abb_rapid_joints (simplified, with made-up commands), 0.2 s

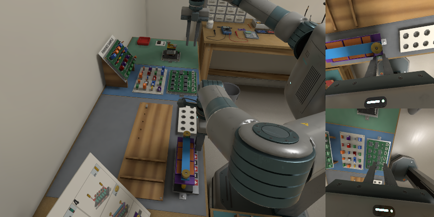R joints 105 54 -87 108 -77 101 -39, 557 -317 234, 1 1 -100, -100 -7 -1, 28. L joints 105 41 -116 128 -91 71 -92, 470 186 45, 0 0 -100, 6 -100 0, 18. Torso joints 654. Base. Camera 539 695 669, 11 -74 -67, -98 -17 3
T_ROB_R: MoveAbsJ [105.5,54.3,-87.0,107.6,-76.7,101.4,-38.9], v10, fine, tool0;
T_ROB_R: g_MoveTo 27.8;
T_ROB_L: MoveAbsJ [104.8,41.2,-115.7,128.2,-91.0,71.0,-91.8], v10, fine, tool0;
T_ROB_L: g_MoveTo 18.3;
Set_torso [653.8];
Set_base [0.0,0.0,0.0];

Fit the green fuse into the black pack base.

T_ROB_L: MoveAbsJ [104.7,41.1,-115.7,128.0,-91.1,70.9,-91.6], v10, fine, tool0;
T_ROB_L: g_MoveTo 8.9;
Set_base [0.2,0.0,0.0];
